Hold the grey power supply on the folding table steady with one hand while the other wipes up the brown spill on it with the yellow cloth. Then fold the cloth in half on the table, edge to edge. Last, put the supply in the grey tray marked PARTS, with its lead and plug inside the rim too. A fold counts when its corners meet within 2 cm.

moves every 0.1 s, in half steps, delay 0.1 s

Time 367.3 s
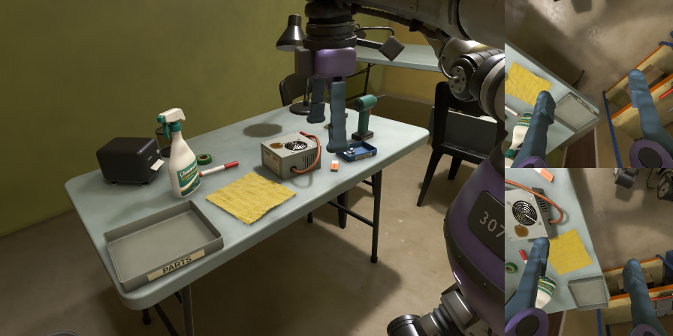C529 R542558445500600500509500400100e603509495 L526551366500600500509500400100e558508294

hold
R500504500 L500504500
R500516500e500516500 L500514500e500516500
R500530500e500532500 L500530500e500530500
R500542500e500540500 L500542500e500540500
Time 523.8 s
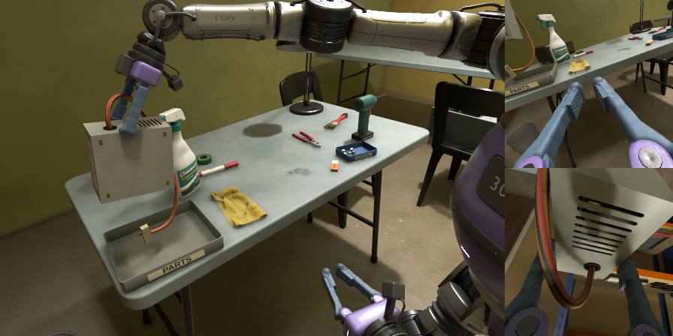C529 R431555400452582468555499416085e537517429 L530619362465497594594499535013e598593252

hold
hold
hold
hold
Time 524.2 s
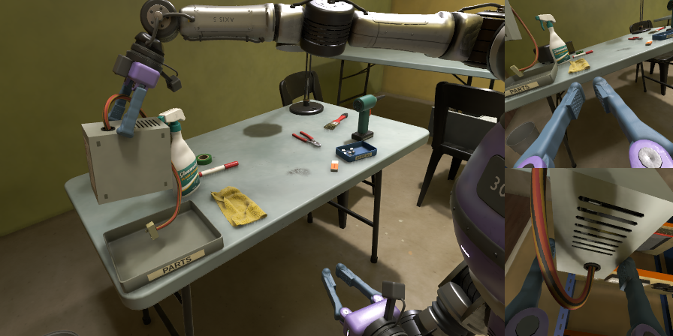C529 R430555401452582469554500416085e537518425 L530619362465497594594500535013e598593252

R502488502
R502486502
hold
hold
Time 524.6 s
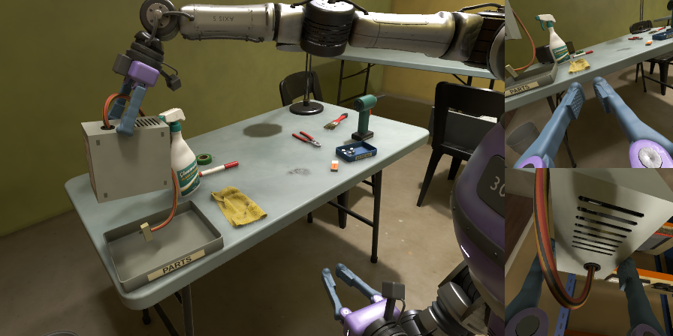C529 R430554401452582469554500416085e537518425 L530619362465497594594500535013e597593252

hold
hold
hold
hold
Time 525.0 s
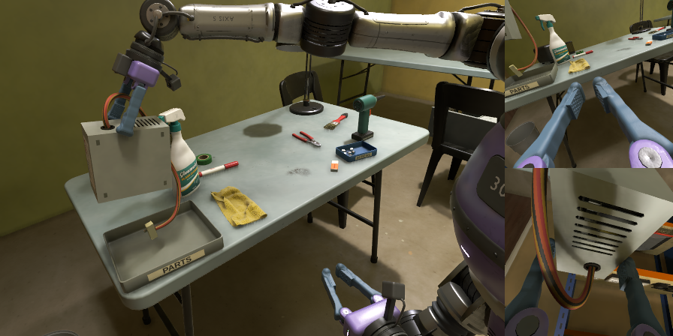C529 R430554401452582469554500416085e537518424 L530619362465497594594500535013e597593252

hold
hold
hold
hold
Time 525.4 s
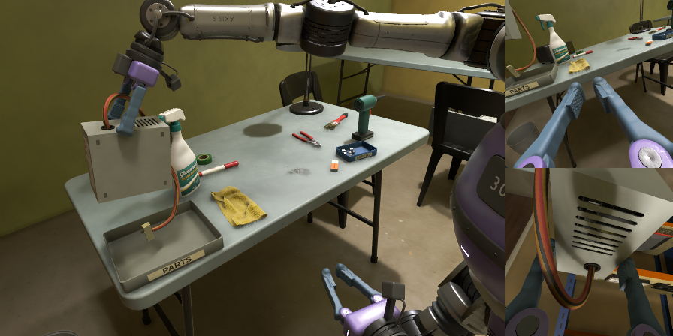C529 R430554401452582469554500416085e537518424 L530619362465497594594500535013e597593252

hold
hold
hold
R501496512504500504500
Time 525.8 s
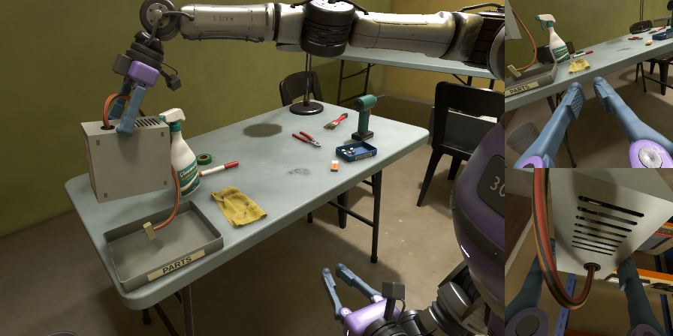C529 R430554401452582469554500416085e537518424 L530619362465497594594500535013e597593252

R498502522509500507500
R496508537513500509500
R496512541515500511500
R496516537515500511500
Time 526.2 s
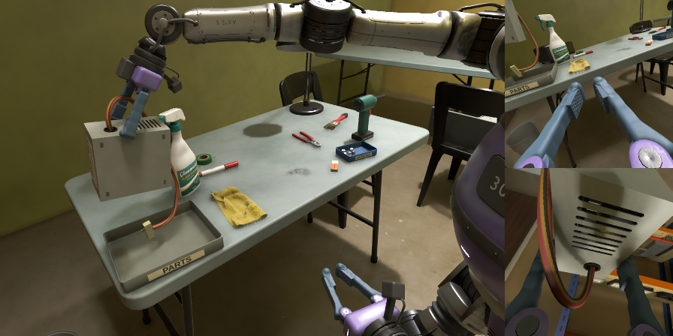C529 R429557406447581475554509416085e537518431 L530619362465497594594500535013e597593252

R497520528511500507500
R500526516506500503500
R503532508
R504534498
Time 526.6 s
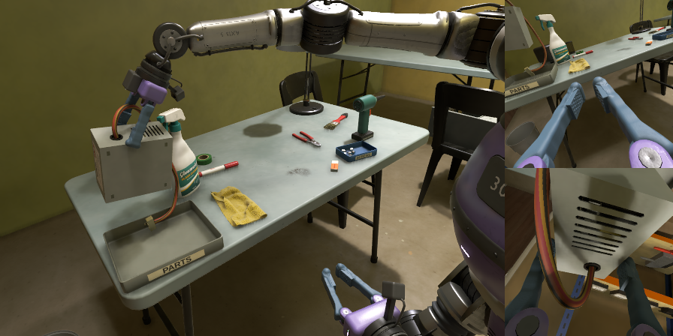C529 R428564411444580480553517417085e538519438 L530619362465497594594500535013e597593252

R504532496
R507530487
R510528481
R512522475
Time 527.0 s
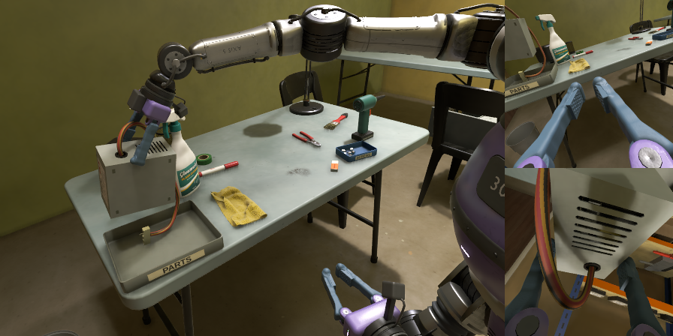C529 R429574410444581480553517417085e538523439 L530619362465497594594500535013e597593252

R513520473
R514518475
R510514479
R507504487
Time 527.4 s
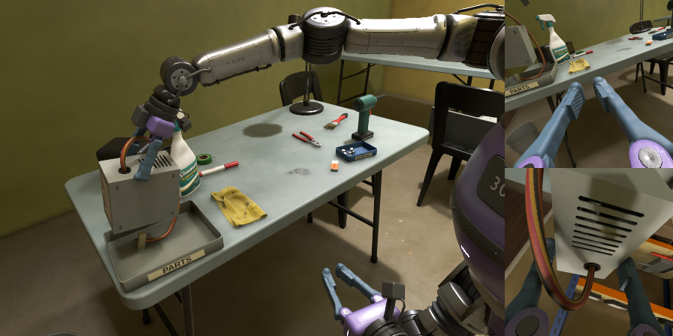C529 R431580404444580480553517417085e538524439 L530619362465497594594500535013e598593252

hold
hold
hold
hold
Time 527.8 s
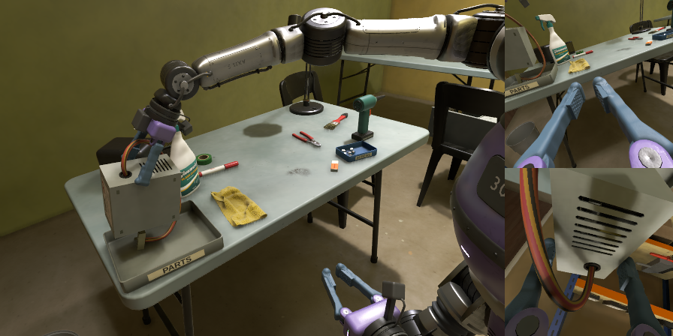C529 R431581403444581481553517417085e537525439 L530619362465497594594500535013e598593252

R507494489498500500500
R512498479496500498500
R517500470491500495500
R517500468489500495500
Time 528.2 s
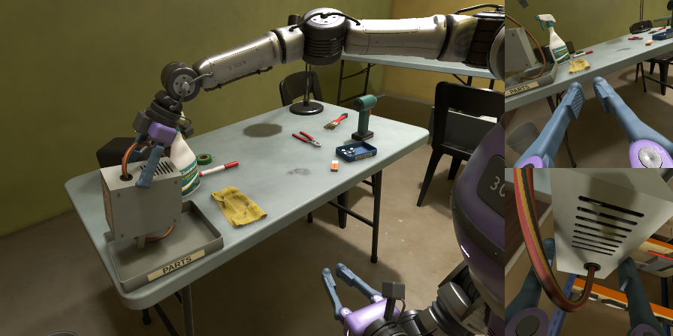C529 R432582400445581478553514416085e537525439 L530619362465497594594500535013e598593252

R517502468489500495500
R517502472491500495500
R514504478493500495500
R509506485494500497500
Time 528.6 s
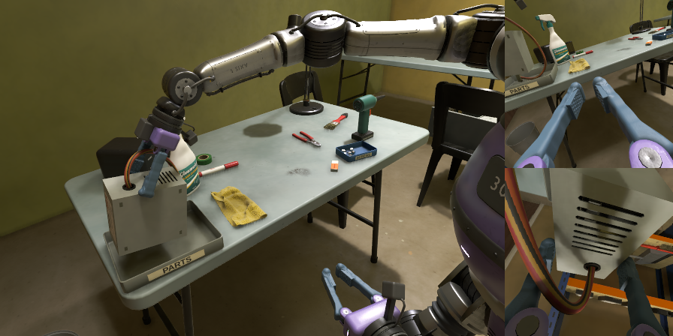C529 R436584393449582472554505416085e537526438 L530619362465497594594500535013e597593252

R505510491
R504512496496500498500
R504504498
R502496500
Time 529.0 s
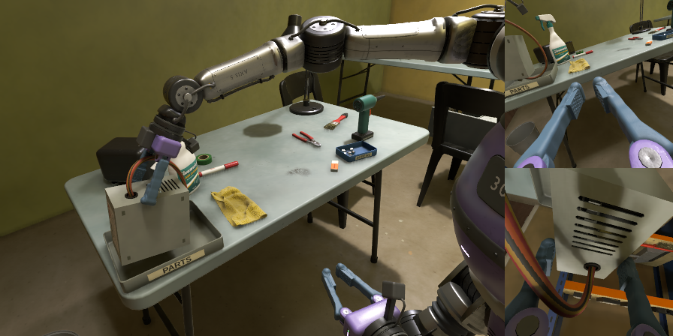C529 R436588392451582470554501416085e537528437 L530619362465497594594500535013e598593252

hold
hold
R502492500
hold
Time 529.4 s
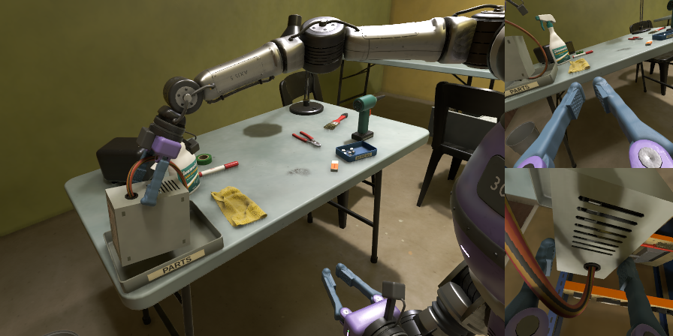C529 R436588392451582470554501416085e537529437 L530619362465497594594500535013e598593252

hold
R502492498
hold
hold
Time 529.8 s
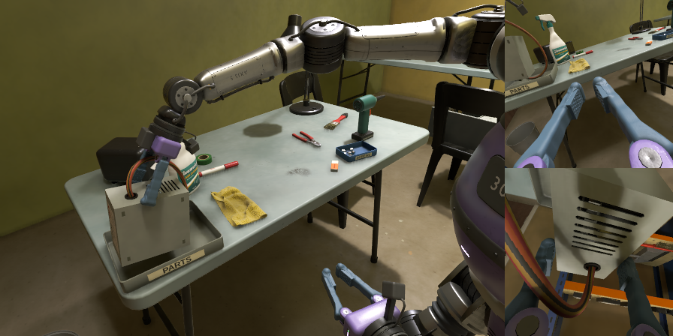C529 R436588391451582470554501416085e537529437 L530619362465497594594500535013e598593252

hold
R504504502
R504514502
R502520502
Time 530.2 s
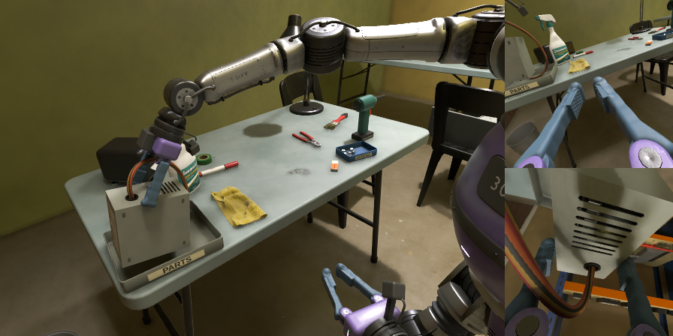C529 R436588391451582470554501416085e537529437 L530619362465497594594500535013e598593252

R502518500
R502518500
R502520500
R500516500
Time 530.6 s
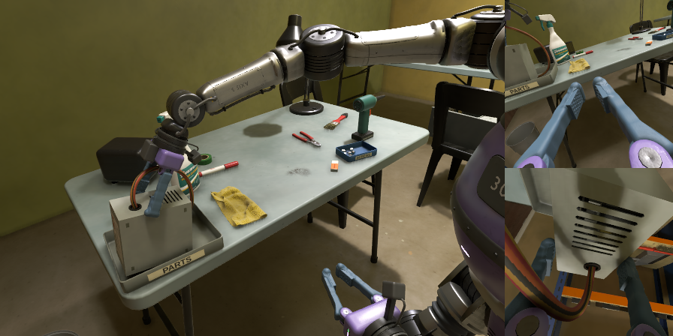C529 R437595391451582470554501416085e537532436 L530619362465497594594500535013e598593252

R498512498
R494508497
R491504493
R491504493498500502500
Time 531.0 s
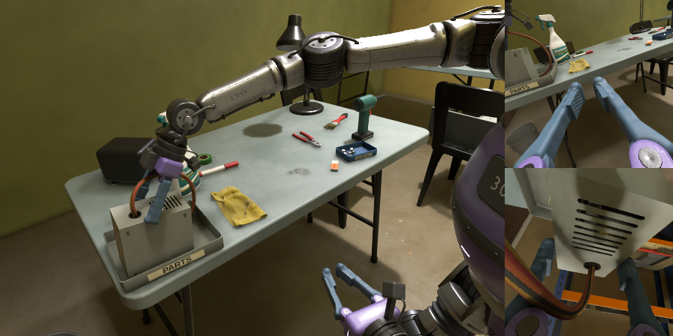C529 R436599391451582470554501416085e537536433 L530619362465497594594500535013e598593252

R489504493
R489504493
R491504493
R496502496
